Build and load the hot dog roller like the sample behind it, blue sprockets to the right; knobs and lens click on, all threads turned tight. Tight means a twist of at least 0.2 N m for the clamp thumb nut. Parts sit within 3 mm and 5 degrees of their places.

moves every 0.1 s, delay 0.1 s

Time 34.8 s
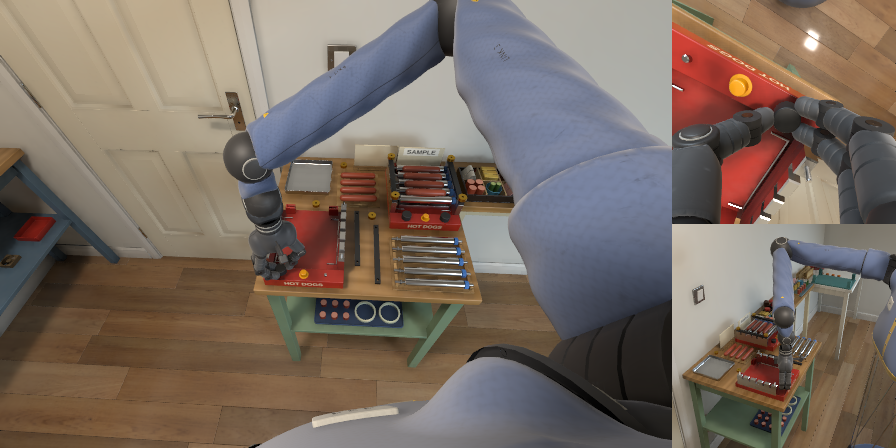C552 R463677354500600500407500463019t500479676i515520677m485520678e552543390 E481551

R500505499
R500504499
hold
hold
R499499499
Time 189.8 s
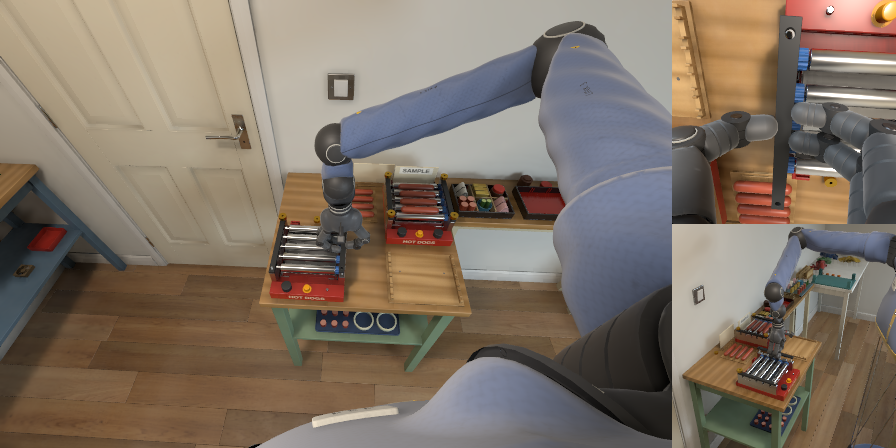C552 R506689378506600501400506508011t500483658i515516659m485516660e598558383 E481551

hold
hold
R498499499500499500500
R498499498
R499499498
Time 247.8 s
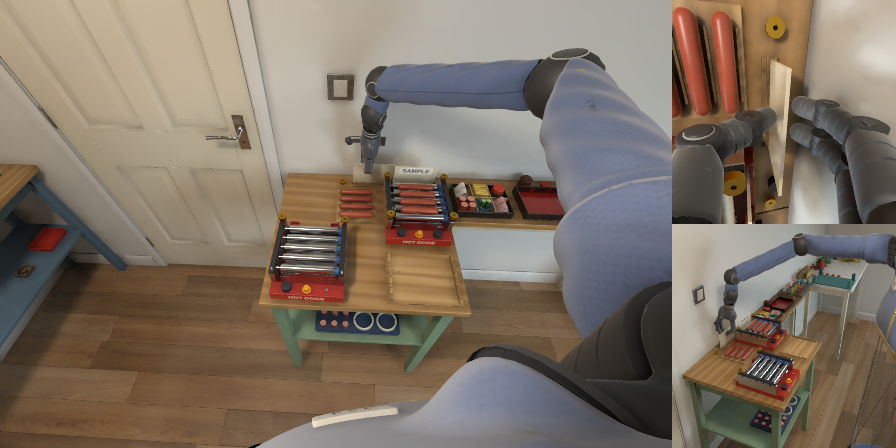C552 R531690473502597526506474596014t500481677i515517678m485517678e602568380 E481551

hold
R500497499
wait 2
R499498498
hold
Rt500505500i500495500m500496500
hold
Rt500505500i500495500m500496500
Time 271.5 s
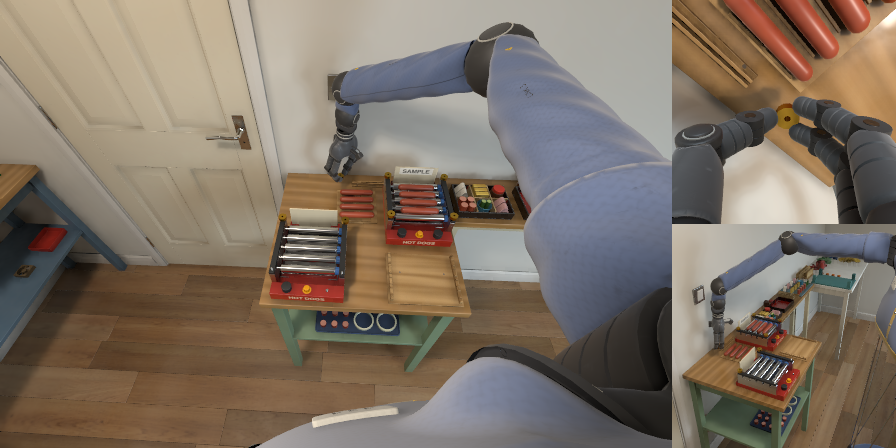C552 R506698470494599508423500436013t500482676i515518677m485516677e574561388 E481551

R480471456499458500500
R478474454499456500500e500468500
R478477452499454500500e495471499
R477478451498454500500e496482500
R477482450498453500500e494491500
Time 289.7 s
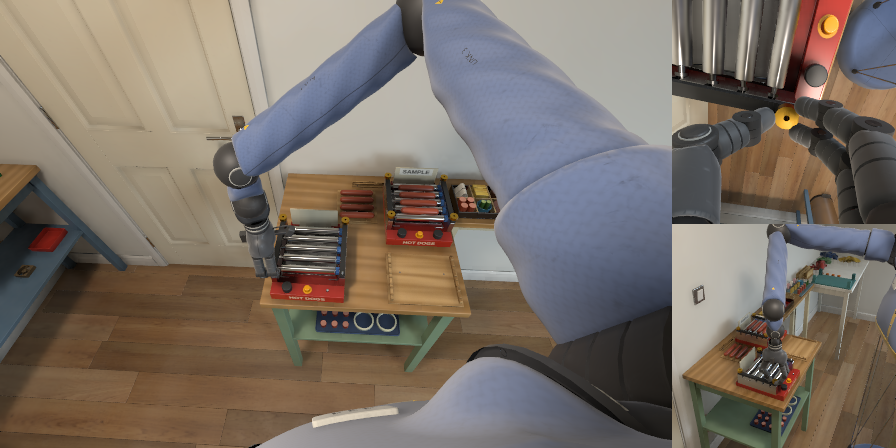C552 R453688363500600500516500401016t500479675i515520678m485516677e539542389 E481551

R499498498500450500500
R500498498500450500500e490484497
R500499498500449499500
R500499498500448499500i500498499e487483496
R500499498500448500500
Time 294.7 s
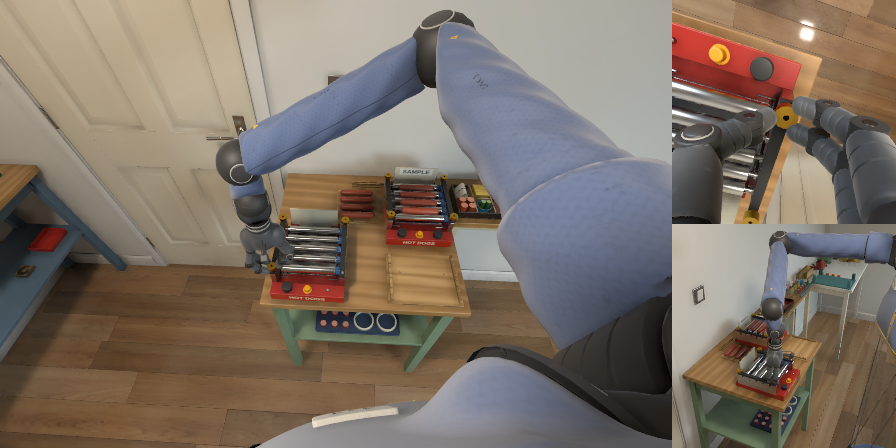C552 R454688363500600500400500494012t500481676i515517678m485514677e547556390 E481551

R500499498501550500500e506516499
R499499498501549500500
R499499498501550500500e505514499
R499499498500541501500
R499499498500522501500
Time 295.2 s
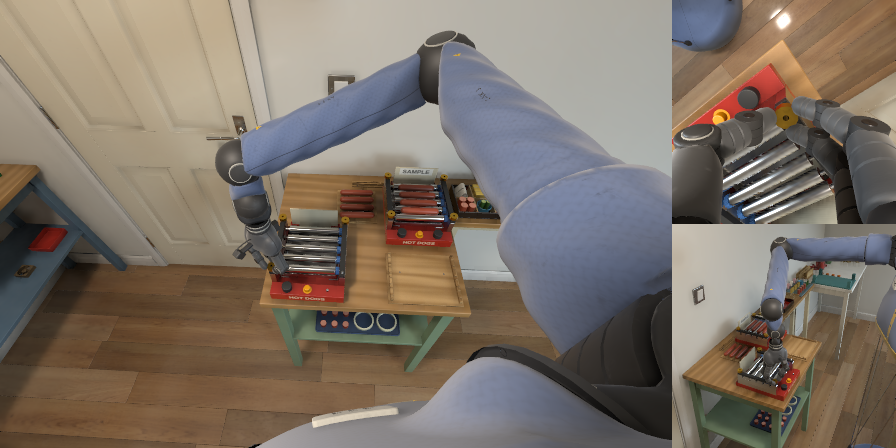C552 R454688363500600500433500574012t500481676i515517678m485514677e550564390 E481551

hold
hold
R499499499500504500500t500509496i500493497m500495498
Rt500503499i500497499m500498499
R499499499500486499500t500499500i500501500m500501500e498493501
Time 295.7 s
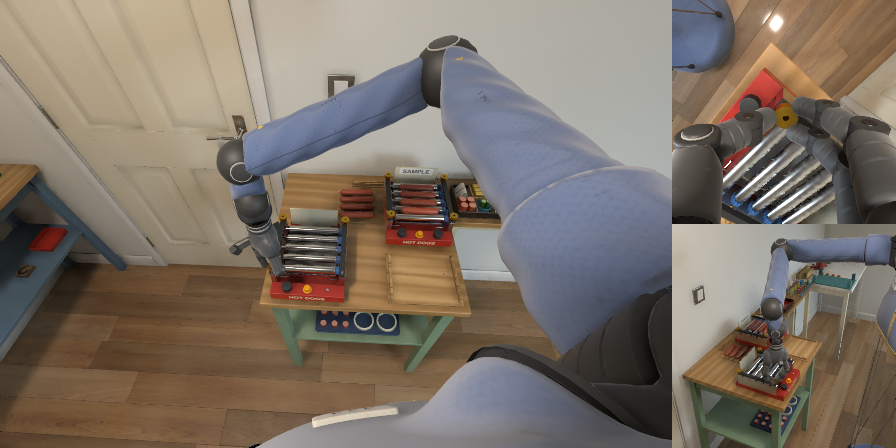C552 R454688362500600500444500583012t500481676i515517678m485514677e551566390 E481551

R499499499500464499500t500498500i500502500m500502500
R499499499500452500500i500502500m500503500
R499499499500450500500e497487501
R499498500500451500500
R499498500500451500500e494486500
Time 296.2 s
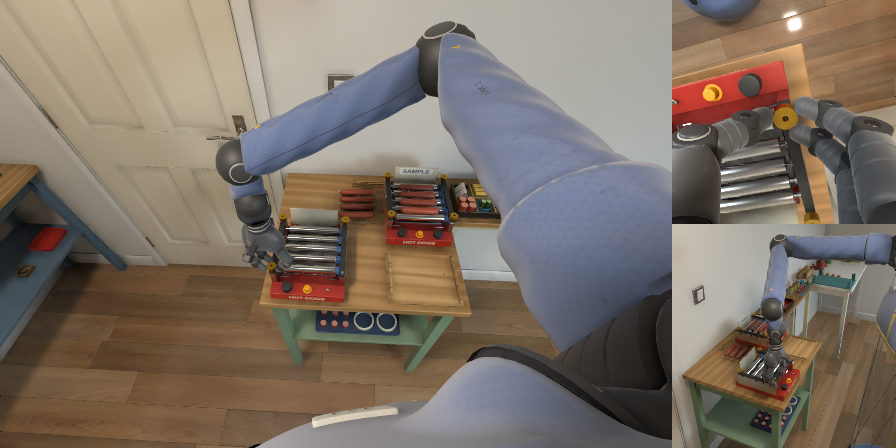C552 R454688363500600500407500536018t500478676i515520678m485516677e549561390 E481551

R499499499500450500500
R499499499500450500500e494487500
R499500499500451499500
R499498500500451499500e492484500
R499498499500450500500
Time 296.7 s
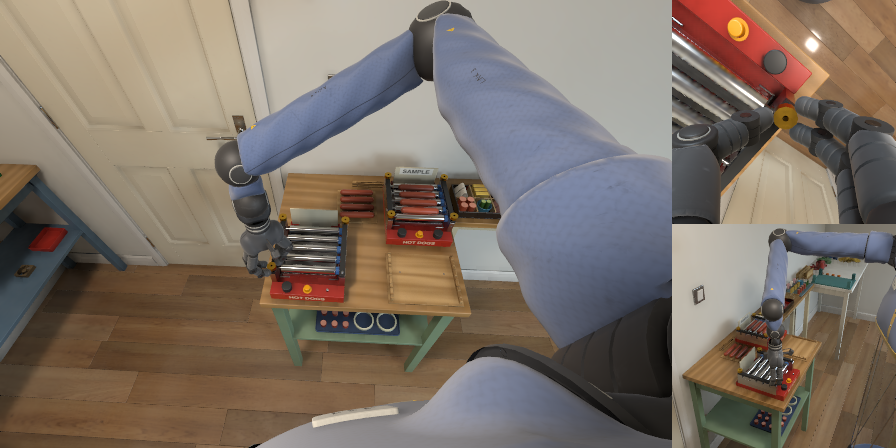C552 R454688363500600500420500441019t500478676i515520678m485517677e545553390 E481551

R499498499500451500500t500501500
R499499498500451500500e493486499
R498499499500450499500m500501500
R499499498500450499500t500501500e488483498
R498498499499450500500
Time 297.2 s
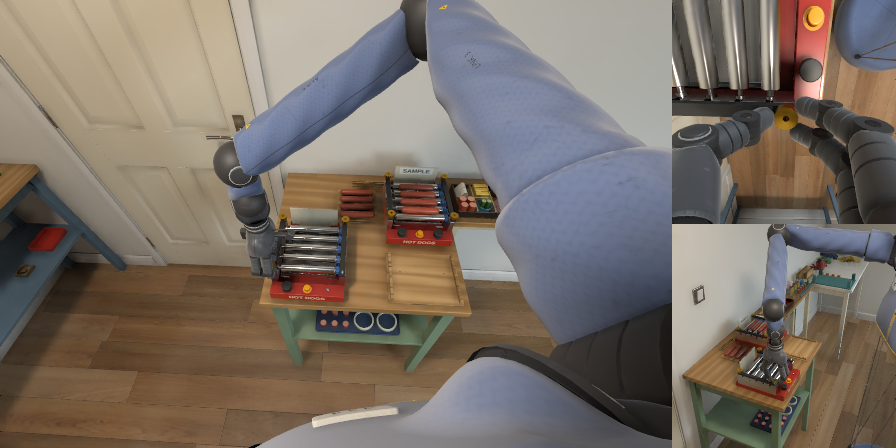C552 R454687363500600501498501400018t500478676i515520678m485517677e540544390 E481551

R499498498499451500500
R499499498500451500500e489485497
R499499498500449500500m500499500
R499499498500448500500
R500498497500449500500e488483496
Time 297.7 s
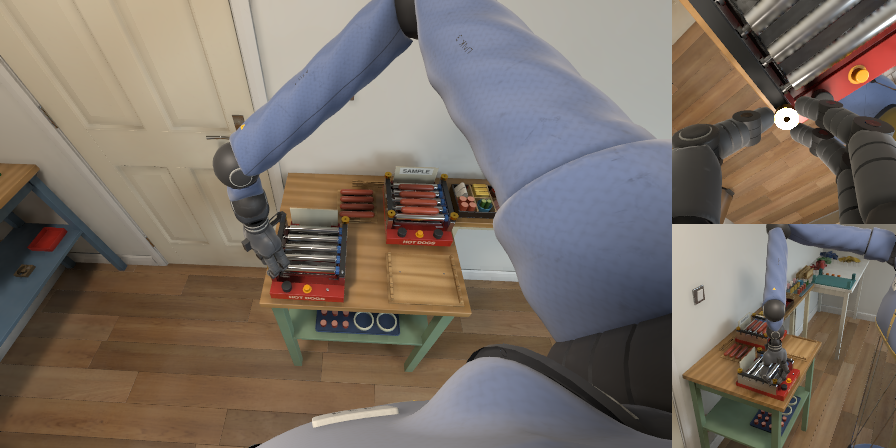C552 R453687363500600500579500438018t500479676i515520678m485518677e535535388 E481551

R500498497500449500500
R500498499500448499500
R500500498500448499500e486484495
R500499498500447500500
R500499498499448500500e485483493
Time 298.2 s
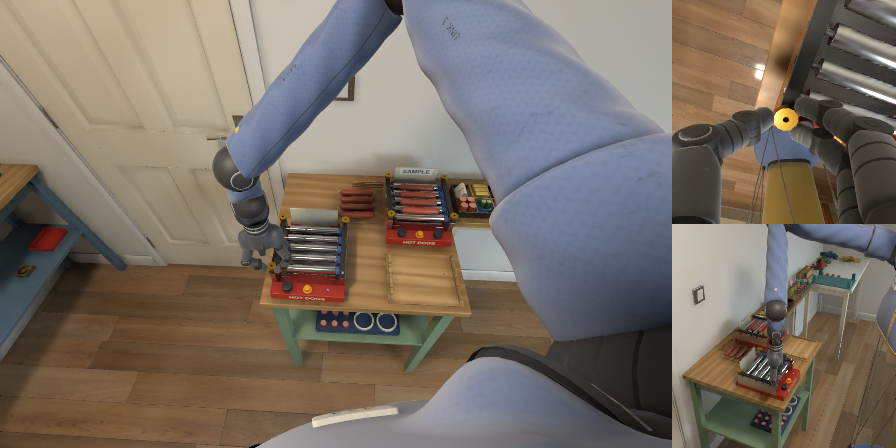C552 R454688362500600500598500519018t500479676i515520678m485517677e527526386 E481551

R501498499500448500500
R501498499500448500500
R501499499500448499500e483485492
R500499499500449499500
R500499499499449500500e484483491
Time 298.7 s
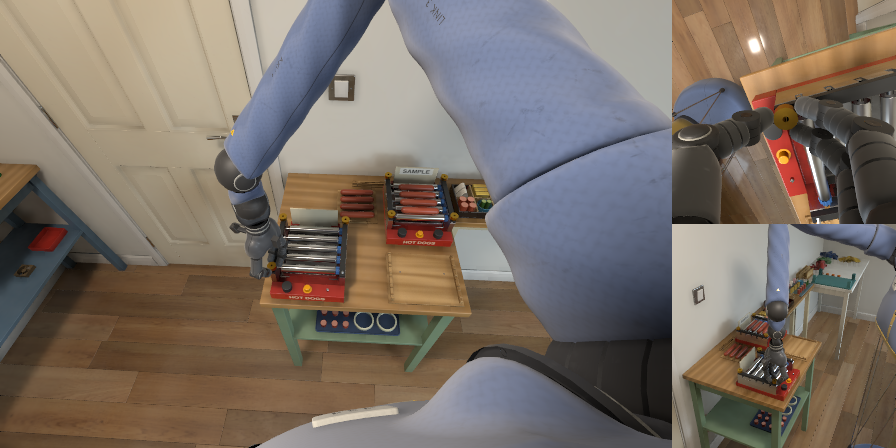C552 R454688362500600501532499595019t500478676i515520678m485517677e519516382 E481551

R501499499499458500500t500502499
R500498499500477500500
hold
Rt500501500
hold
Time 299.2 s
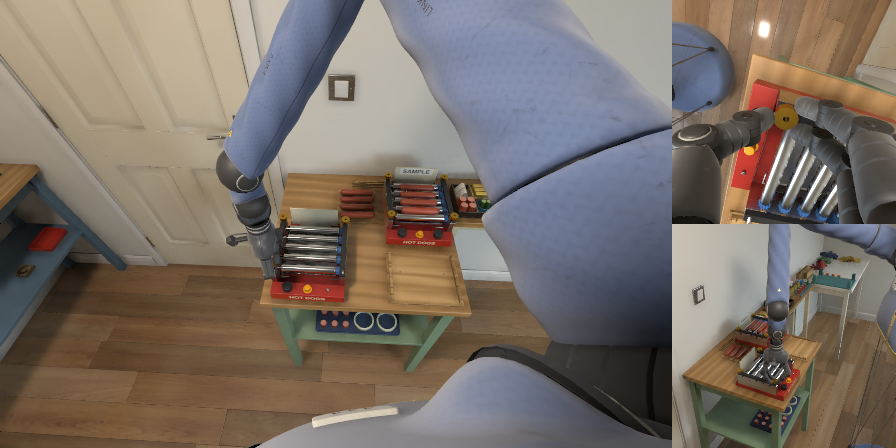C552 R455688362500600500484500599018t500479676i515520678m485517677e513510379 E481551

R500499499500498500500t500499501i500495500m500497501e504506503
R500499499500494500500e512511507
R500499499500502500500t500499500i500495500m500496501e516515509
R500499499500525500500t500501500i500499500m500499500e518519510
R499499498500544500500t500506498i500496498m500497498
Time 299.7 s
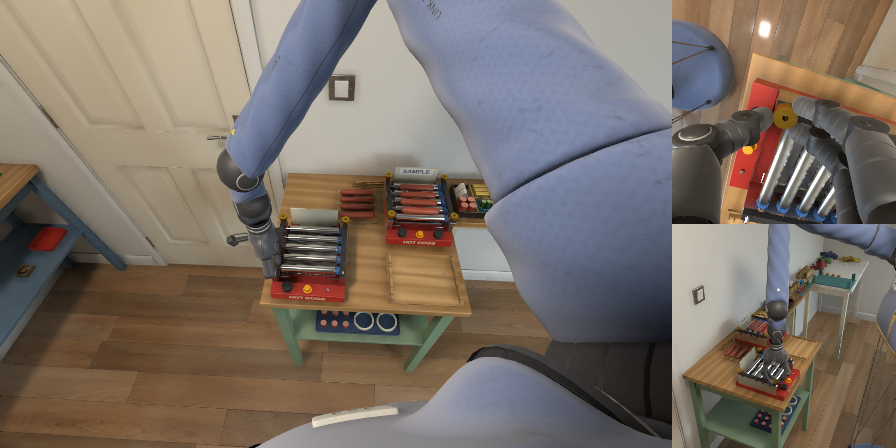C552 R455688362500600500487500599016t500477677i515517679m485515679e517513380 E481551

R499500497501551500500t500511496i500493497m500494497
R498499497501552500500t500513495i500490496m500491496
R498499498500553500500e516521508
R498499499500552500500
R498498499501552500500
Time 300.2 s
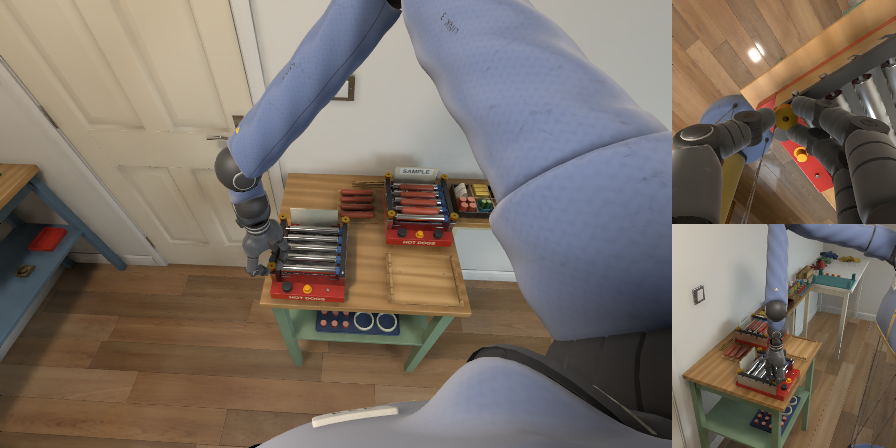C552 R454688362500600500572500569013t500480676i515516678m485514677e526524385 E481551

R498498499501553500500e512519505
R498498499500551500500
R498498500500551500500
R499499500501550500500e514519505
R499498500501550500500
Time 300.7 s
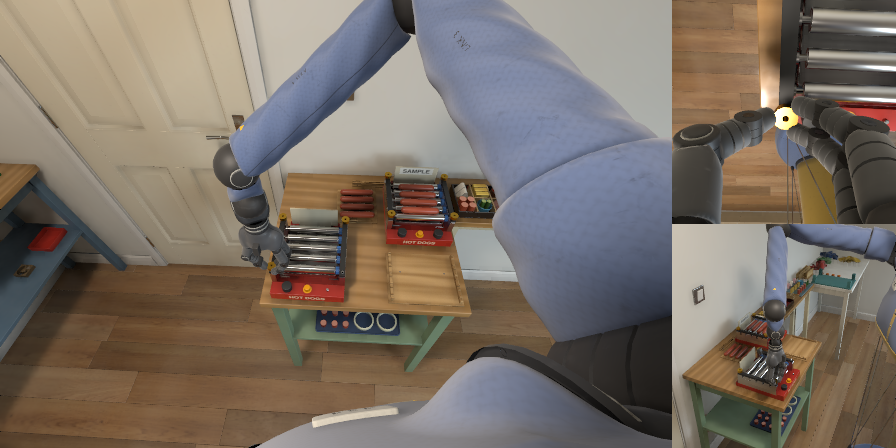C552 R454688362500600499600500491013t500480676i515517678m485514677e533533388 E481551

R499498500501549500500e511517503
R499498500501549500500
R499498500501550500500e512517503
R499498500500550500500
R500499500500550500500e512516502
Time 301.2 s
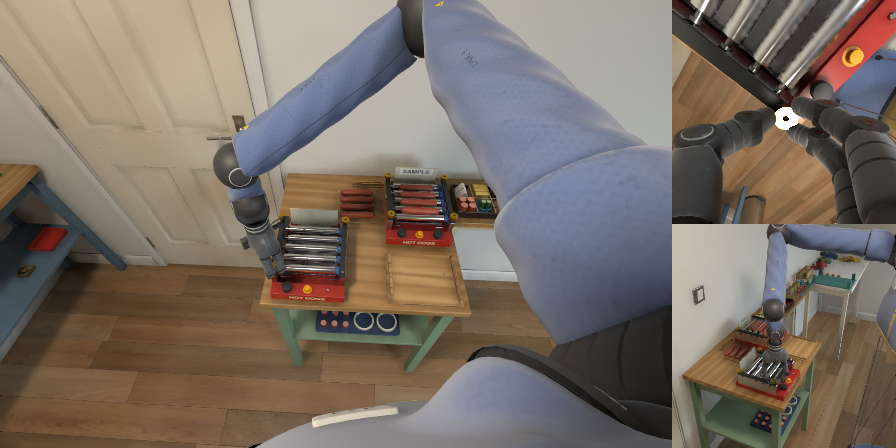C552 R453688363500600500553500416013t500480676i515517678m485514677e539543390 E481551

R500498500501550500500
R500498500501550500500
R500498500501549500500e509515501
R500498500501550500500
R500498499501550500500
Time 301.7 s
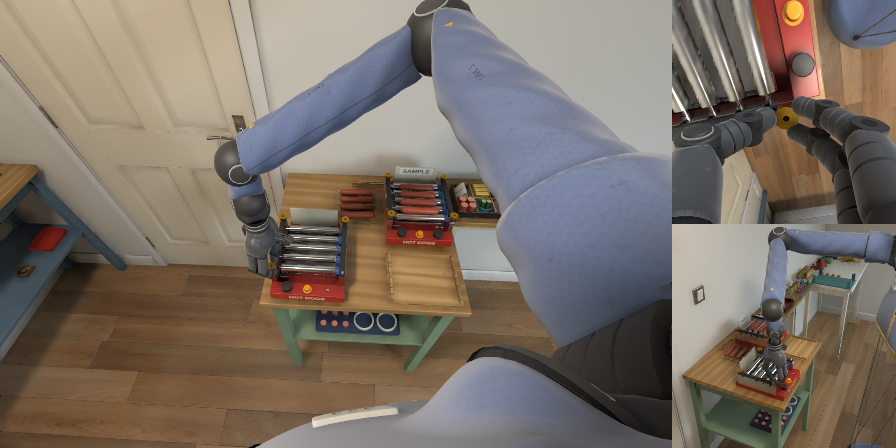C552 R454688363500600500457500410013t500481676i515517678m485514677e544551390 E481551

R500498499500548500500e505508500
R500498499500546500500e503503500
R500498499501545500500
R500498499501547500500e508512500
R500498498501549500500
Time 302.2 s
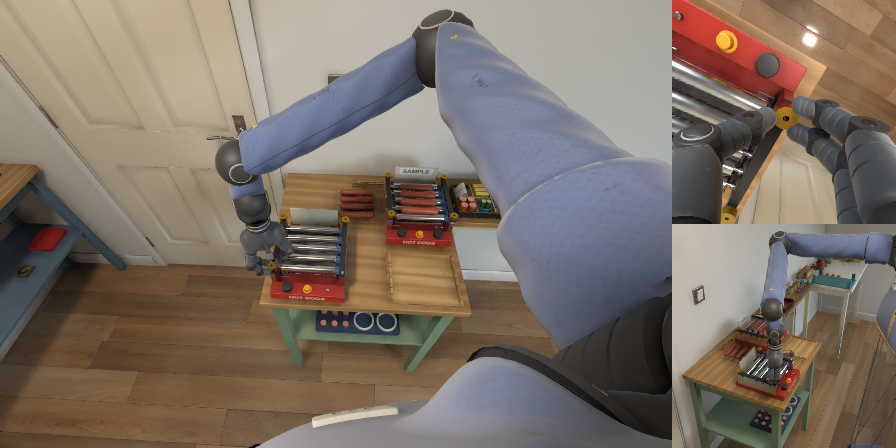C552 R454688363500600500403500475013t500481676i515517678m485514677e547556390 E481551

R500498498501549500500e508513500
R500498498501549500500
R500498498500549500500e507514499
R500498498500550500500
R499498498501542500500
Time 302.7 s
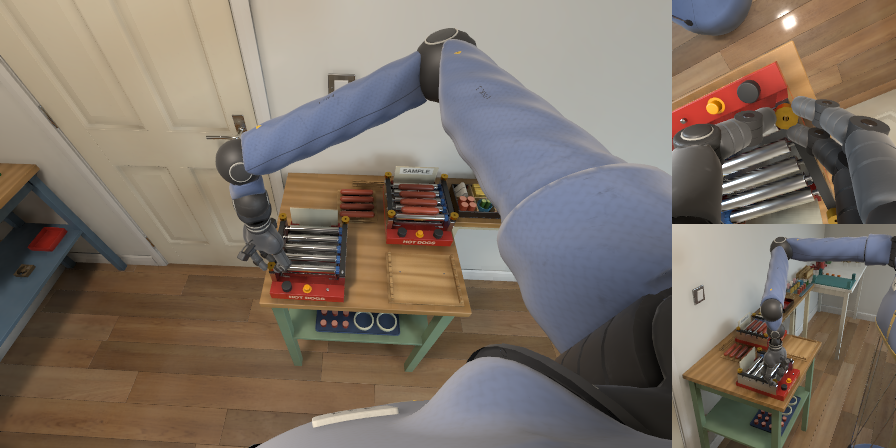C552 R455688363500600500415500553013t500481676i515517678m485514677e550563390 E481551

R499498498501524500500
hold
Rt500508497i500492497m500495498
Rt500507497
R499498499500501500500t500504498i500495498m500497499e500493501
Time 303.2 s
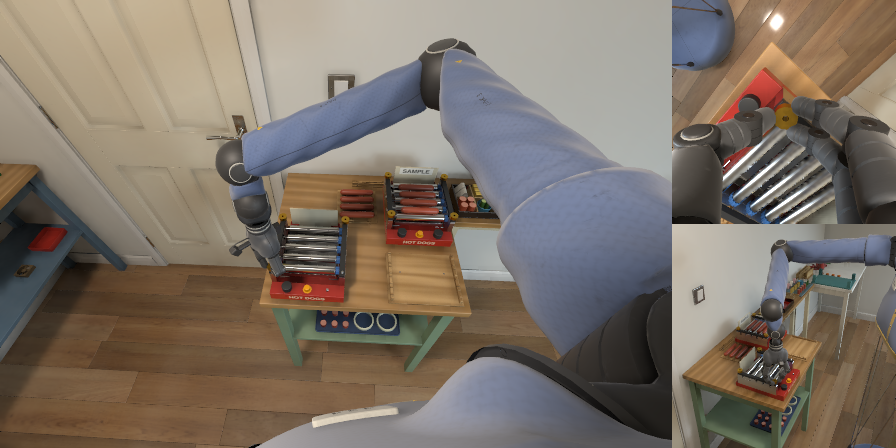C552 R454688362500600500442500582013t500480676i515517678m485514677e551567390 E481551

R499498498500506500500t500501500i500499500m500499500e495486501
R499498498500500500500t500499500i500501500m500501500e493482501
R500498499500478500500t500498500i500503500m500503500e495483501
R500499499500459500500
R500498499499451500500e496487500
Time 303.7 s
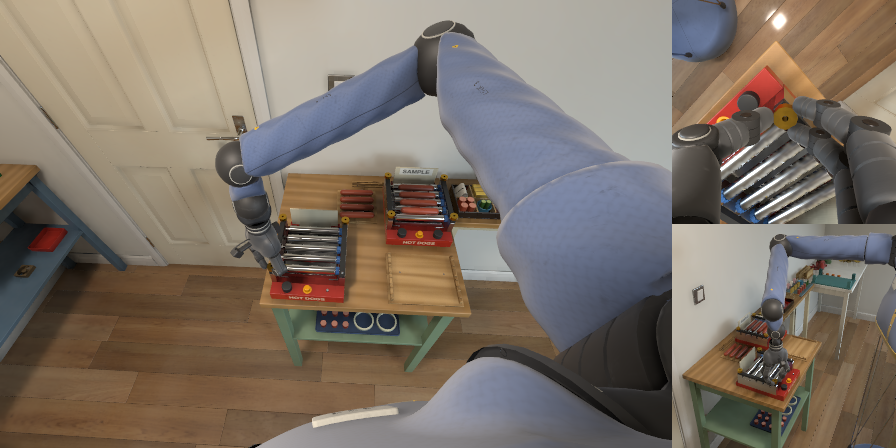C552 R454688362500600500429500570018t500478676i515519678m485516678e549560390 E481551

R500498500499451499500
R499499500500452500500t500501500
R499500499500455500500t500502500e499499500
R499498500500455500500i500501500m500501500
R499499499500454500500m500502500e495489501
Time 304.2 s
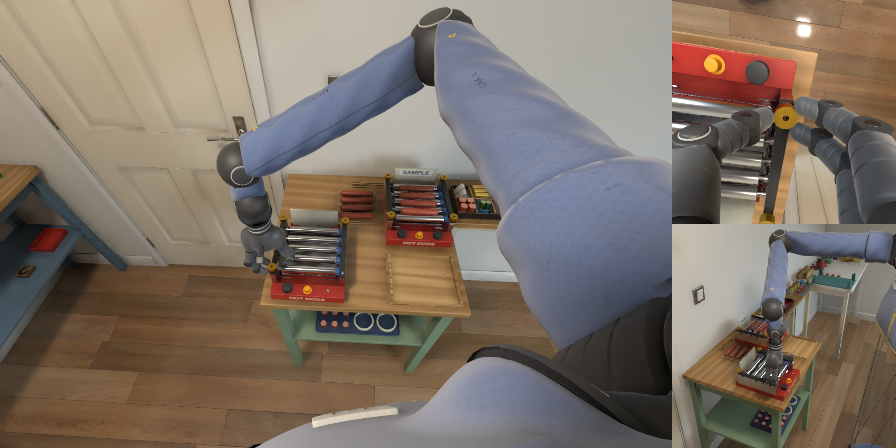C552 R454689363500600500400500490018t500478676i515520678m485517678e547555390 E481551

R498498499500452500500
R499498499500451499500
R499499499500450499500e491487499
R499499499500450500500
R498498499500450500500e493483499
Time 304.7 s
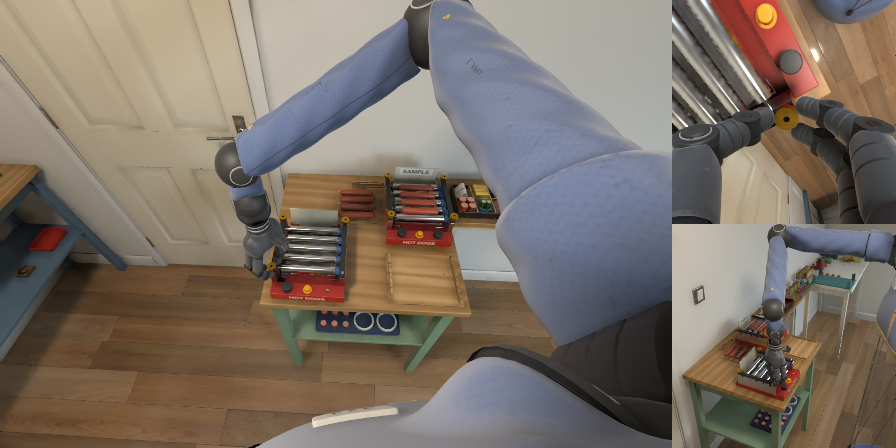C552 R454688363500600500445500416019t500479676i515521678m485519678e542548390 E481551

R498499498500450500500
R498499498500451499500e489484498
R499499498499451499500m500501500
R499498498499450500500e490483497
R499499498500450500500
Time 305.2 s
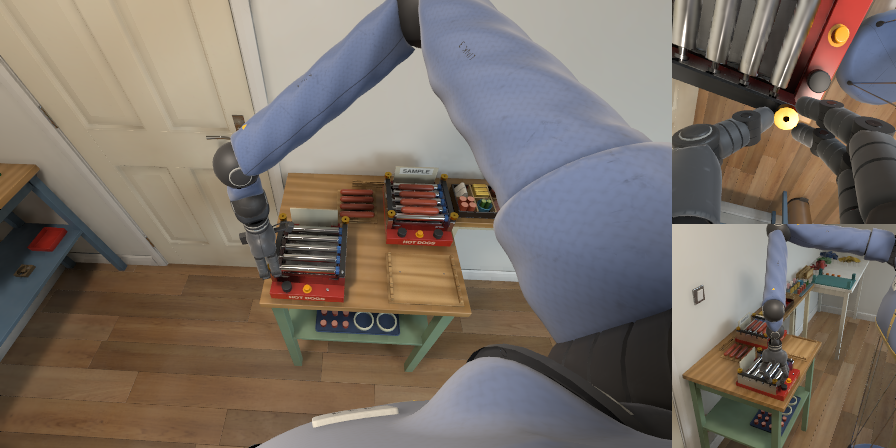C552 R454688363500600500533500406020t500478676i515521678m485519678e537539389 E481551

R499498498500450500500
R499499498500449500500e488484496
R500499498500448500500
R500498497500448500500
R500498497500448500500e485484494
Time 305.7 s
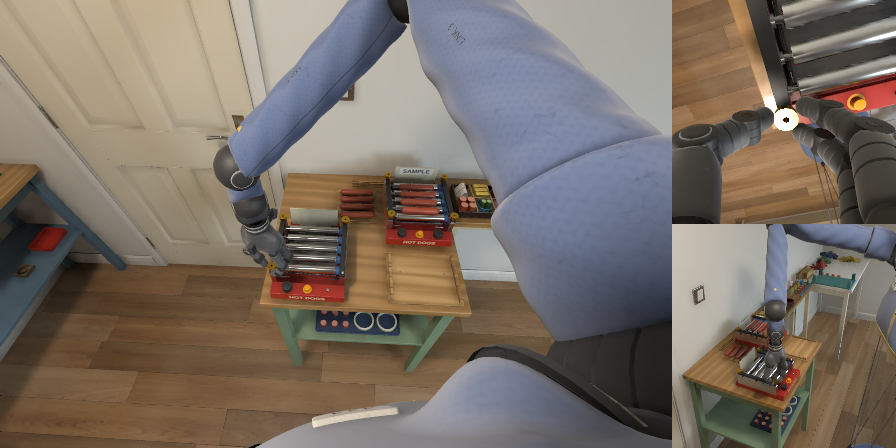C552 R454688363500600500596500471020t500478676i515521678m485520678e530529387 E481551

R500499498500448499500
R500499498499447499500e483484493
R501499498499448500500
R501498498500448500500e485483492
R501499499500449500500
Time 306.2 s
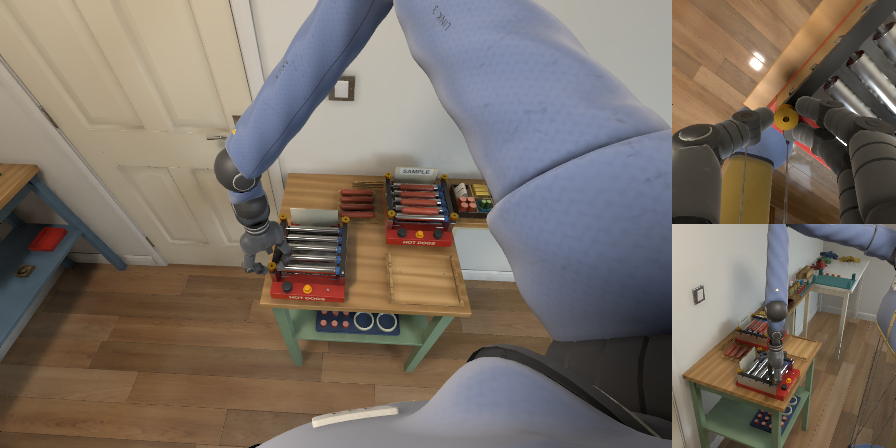C552 R454688362500600500584500555020t500478676i515521678m485520678e522520383 E481551

R500499499499448500500e483484491
R501498499499448500500
R501498499500448500500
R501499500500458500500
R500499499500478499500
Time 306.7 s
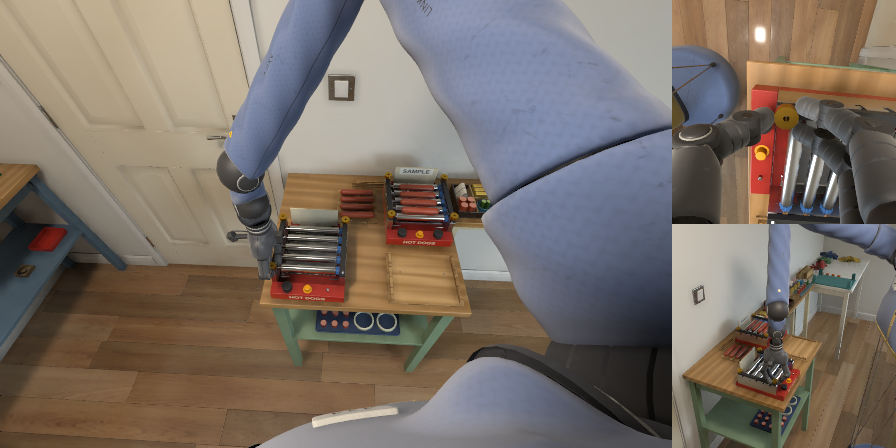C552 R455688362500600500504500600020t500479676i515521678m485520678e513510378 E481551

Rt500500499
hold
hold
R500499499500496500500t500499501i500495500m500496500e506506504
Rt500498501e515512509
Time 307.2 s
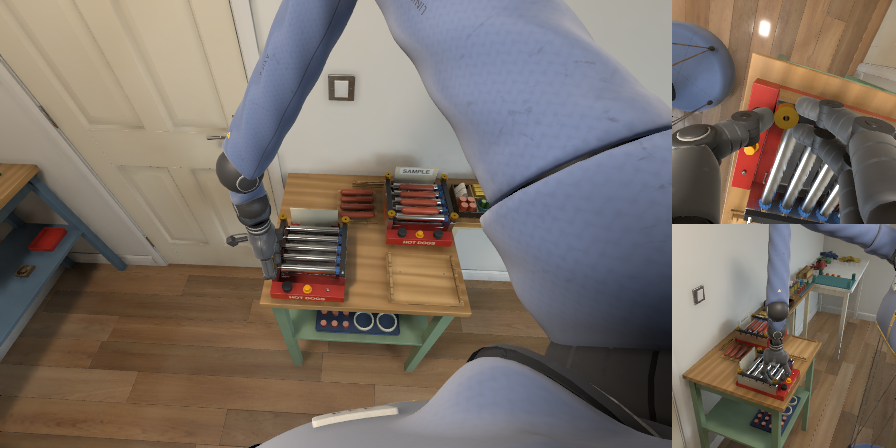C552 R455688362500600500484500599020t500478676i515521678m485520678e510509377 E481551

R499499499500515501500i500495500m500496500
R499499498501537500500i500501499m500496500
R499499498501548500500m500496500
R498499498500550500500i500502500m500496500
R498499498500550500500t500502500i500497500m500499500
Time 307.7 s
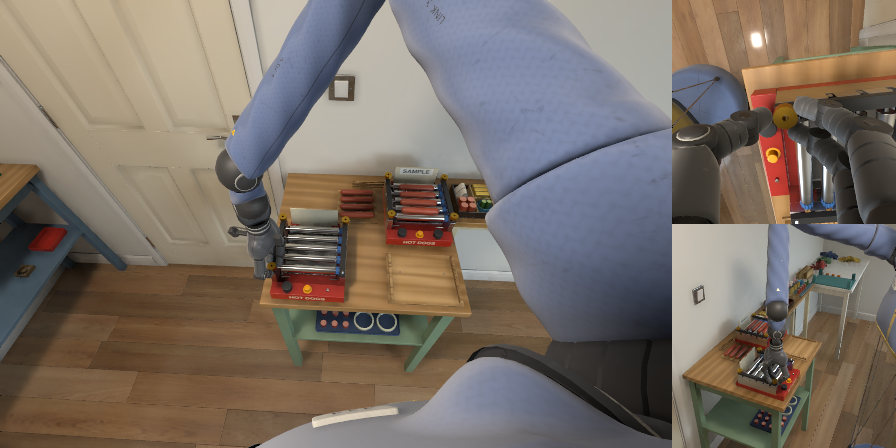C552 R455688362500600500533500594019t500476677i515520678m485515678e519516382 E481551

R498499498501549500500t500507498i500493499m500496498e527533513
R498499498501549500500t500512496i500489497m500492496
R499499499500550500500t500512496i500490497m500490496
R498499499500551500500t500512496i500491497
R498498499501550500500
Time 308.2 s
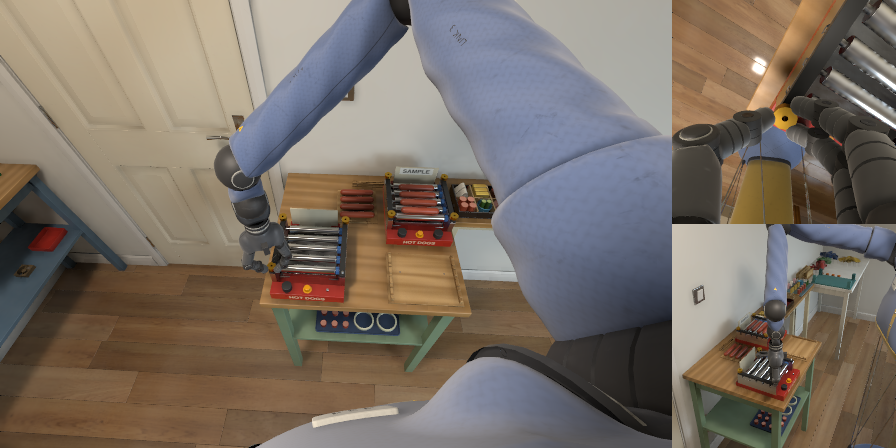C552 R454688362500600499595500530013t500480676i515516678m485513677e531530387 E481551

R498498500501550500500e512518504
R498499500501551500500
R499499500501551500500
R499498500501551500500e512517503
R499498500500545500500
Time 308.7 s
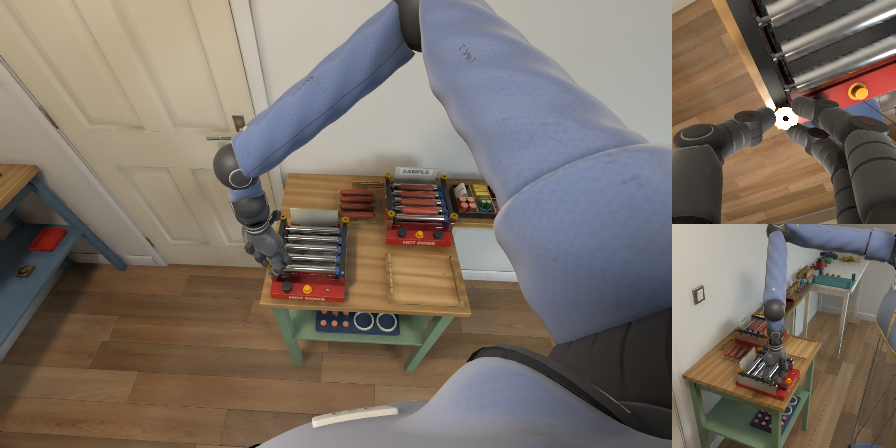C552 R453688363500600500586500450012t500480676i515516678m485514678e537540389 E481551

R499499500500526500500
hold
hold
R499498499501506500500
R499498499501514500500t500517493i500485494m500485494
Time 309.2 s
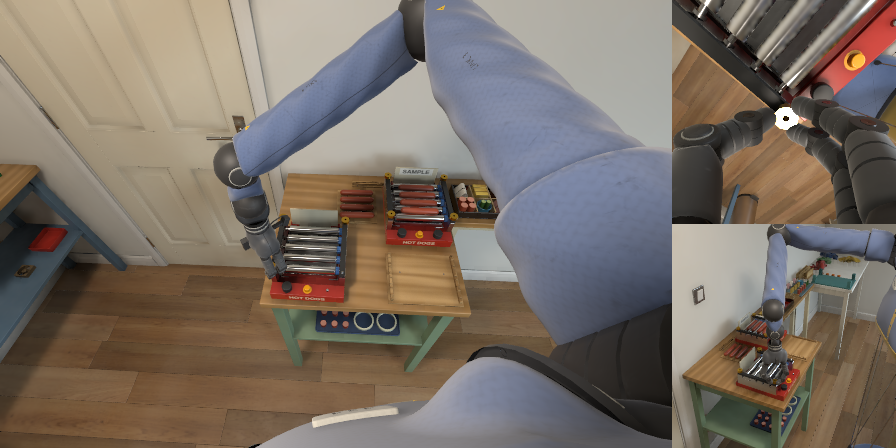C552 R453688363500600500557500418012t500481676i515517678m485514678e540544390 E481551

R499498500500520500500t500523489i500480491m500480491e503506500
R499498500500524500500t500524489i500479491
R499498500501526500500i500478491m500479491
R499498500501527500500t500524489
R499498500500528501500
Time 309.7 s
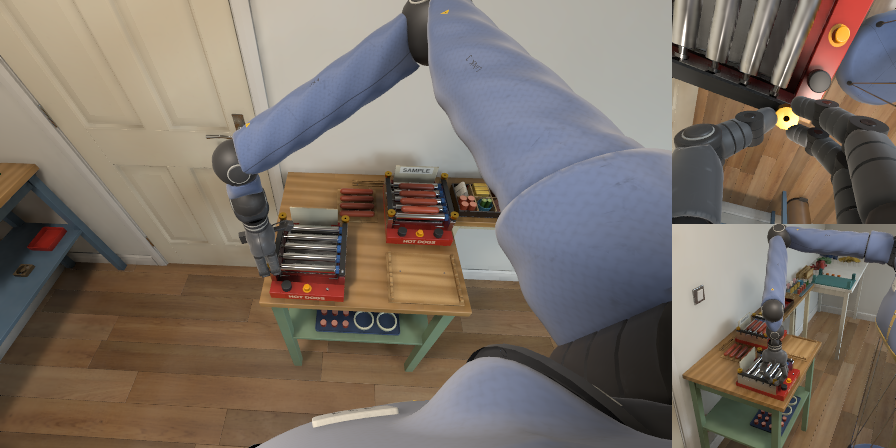C552 R453687363500600500525500403011t500482676i515516678m485513678e541546390 E481551

R499498500500527501500i500478490e507508501
R499498500501526500500
R499498500501527500500
R499498499501527500500
R499498500501527500500
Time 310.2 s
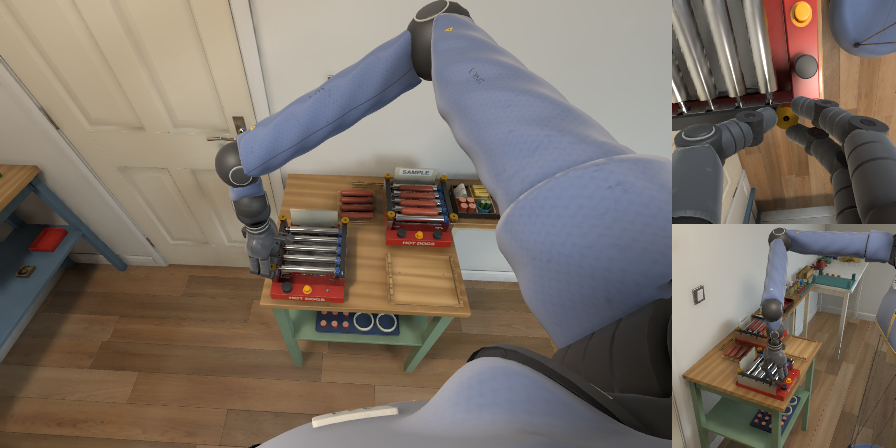C552 R454689363500600500474500403011t500482676i515516678m485513678e545553390 E481551

R499498500501527500500e503507500
R499498500500527500500
R499498500500527500500
R499498500501527500500
R499498500501527500500e504506500
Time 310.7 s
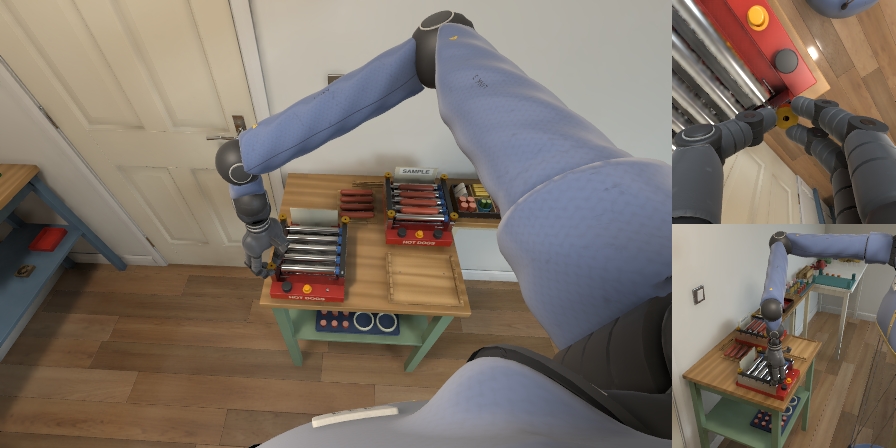C552 R454688363500600499427500431011t500481676i515516678m485513678e547557390 E481551

R499498500501527500500
R500498500501527500500
R500498500500527500500
R500498500500527500500
R500498500501527500500e504504500
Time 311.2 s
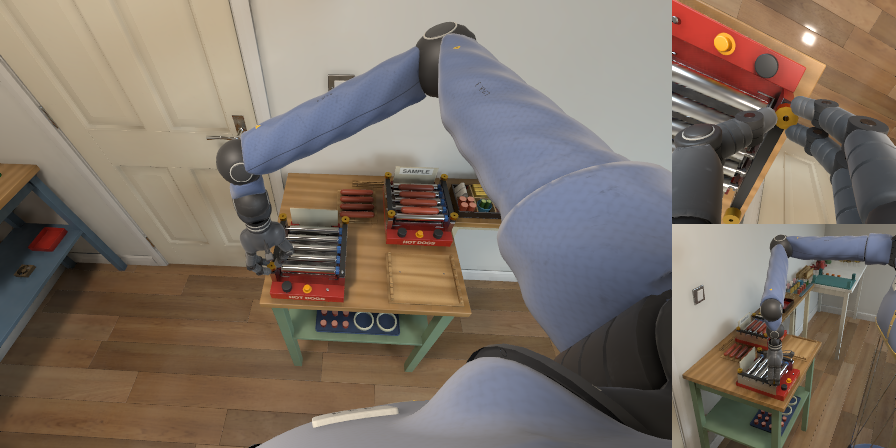C552 R454688363500600499403500474011t500481676i515516678m485513678e549561390 E481551

R500498499501527500500
R499498499501527500500e498497500
R500498499500527500500e497487501
R500498499500527500500
R500498499500527500500
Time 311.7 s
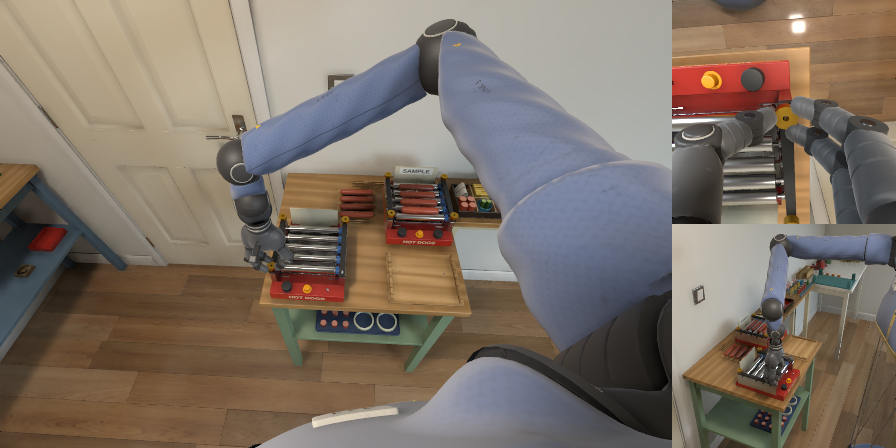C552 R454687363499600500403500524011t500481676i515516678m485512678e549560390 E481551

R500498499500527500500
R500498499500527500500e502506499
R500498499501527499500
R500498499501527499500
R500498499500525500500
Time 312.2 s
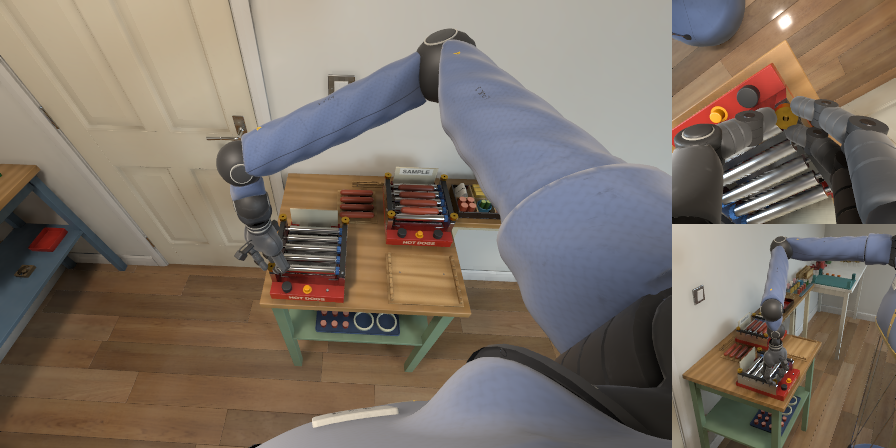C552 R455688363500600500426500568011t500481676i515516678m485512678e550563390 E481551

R500498499500516500500
hold
hold
hold
R499498499500504500500t500513495i500489496m500490496
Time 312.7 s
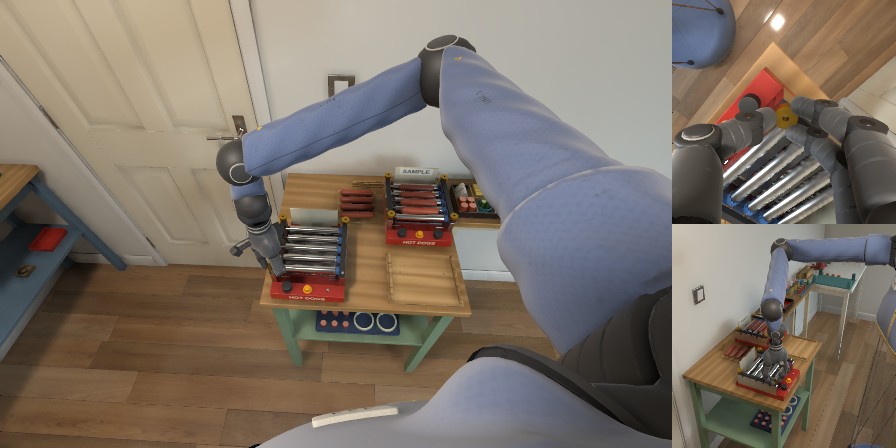C552 R455688362500600500441500581011t500481676i515516678m485512678e551566390 E481551

Rt500501500i500499500m500499500
R499498499500486500500t500499500i500502500m500501500e500493501
R500498499500464500500t500498500i500503500m500503500
R500498499500453500500t500498499i500503499
R499498499500451500500e496486501
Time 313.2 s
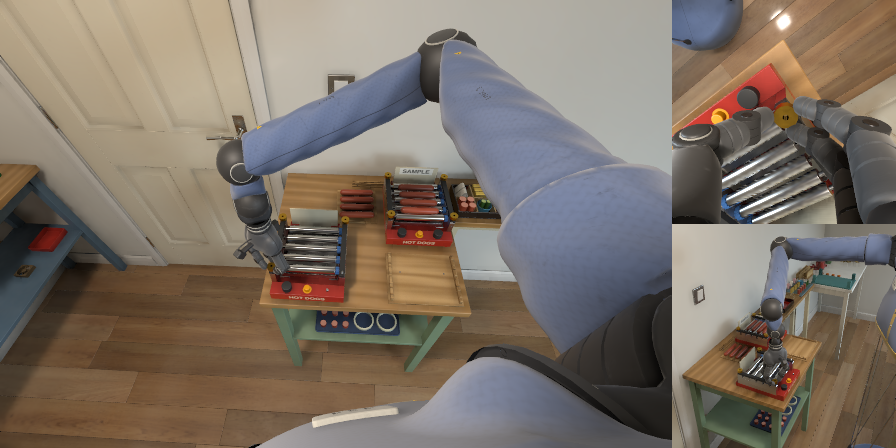C552 R455688363500600500420500560017t500478677i515520678m485514678e550563390 E481551

R499499499500451499500m500502499
R499499499500451499500t500501500
R499499499500452500500t500502500m500501500e495488500
R499499499500452500500t500501500m500504500
R499498500500451500500m500504500e494485501
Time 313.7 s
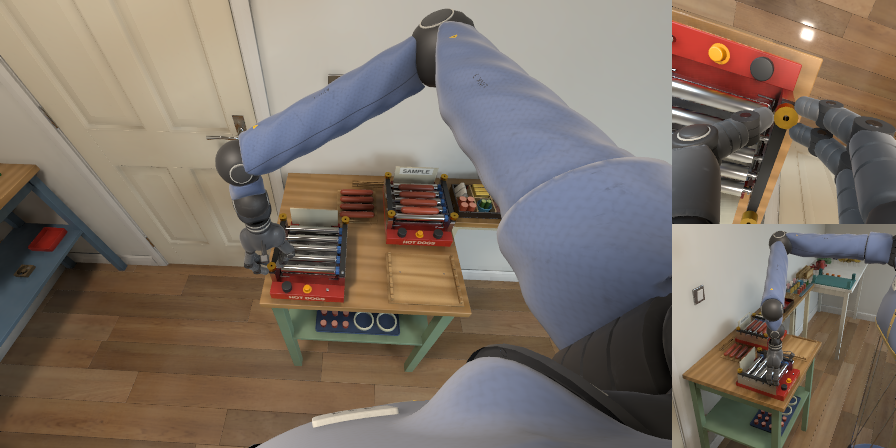C552 R454688363500600500403500475019t500478676i515520677m485517677e547556390 E481551

R499499499500450500500m500504500
R498499499500450500500i500500501e491485499
R498498499500450499500
R498498499500449499500
R498498499500458500500m500500501e494489499
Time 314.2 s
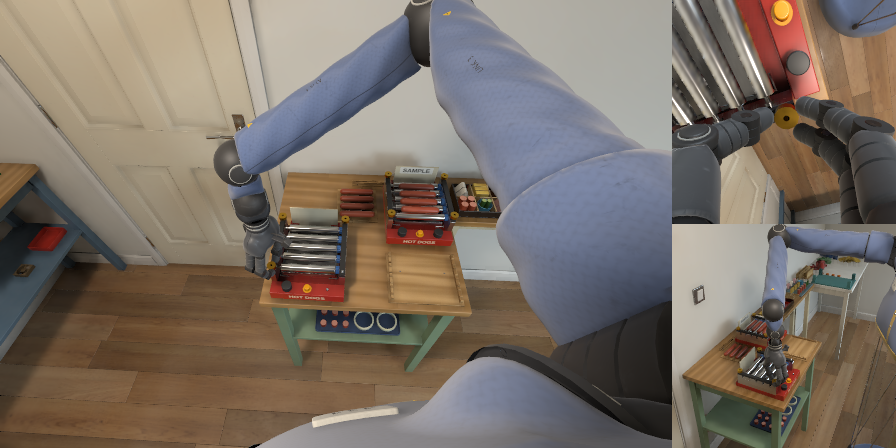C552 R454687363500600500462500408021t500478676i515521678m485521677e542547390 E481551

R500499499500478500500
R500499499m500499500
hold
hold
Rt500504500i500494499m500495500
hold
